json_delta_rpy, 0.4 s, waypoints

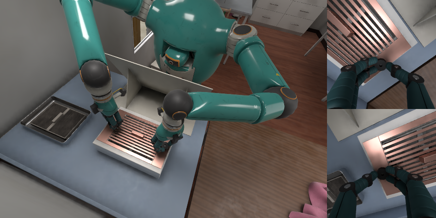R 561 -90 94, -1 -1 -100, 25 97 -1, 17, tips 0 -17 145, 12 17 146, -12 17 146. L 545 139 93, 0 -1 -100, -75 66 -1, 17, tips 0 18 145, 12 -17 146, -12 -16 147. Base. Camera 779 188 606, -58 -20 -79, -44 89 10

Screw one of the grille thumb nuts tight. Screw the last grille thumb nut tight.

{"right": {"position": {"x": 0.3, "y": -0.9, "z": 1.0}, "rotation": {"roll": 0.1, "pitch": 0.3, "yaw": 19.3}, "grip": 0.19, "thumb": {"thumb_x": 0.0, "thumb_y": -4.0, "thumb_z": 0.1}, "index": {"index_x": 0.0, "index_y": 3.9, "index_z": 0.4}, "middle": {"middle_x": 0.0, "middle_y": 4.0, "middle_z": 0.2}}, "left": {"position": {"x": -1.2, "y": -0.9, "z": 1.3}, "rotation": {"roll": 0.3, "pitch": 0.4, "yaw": 19.4}, "grip": 0.19, "thumb": {"thumb_x": 0.0, "thumb_y": 4.4, "thumb_z": 0.4}, "index": {"index_x": 0.0, "index_y": -4.2, "index_z": 0.6}, "middle": {"middle_x": 0.0, "middle_y": -3.7, "middle_z": 0.4}}, "base": {"forward": -0.3, "left": 0.2, "turn_left": 0.0}}
